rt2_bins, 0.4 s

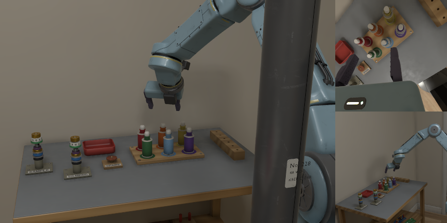R 676 73 977, 50 -29 -82, -50 -86 0, 72. Base. Camera -416 413 1297, 92 -27 -28, -28 -96 0

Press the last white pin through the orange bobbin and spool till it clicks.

0 116 127 133 134 138 127 1 128 128 128
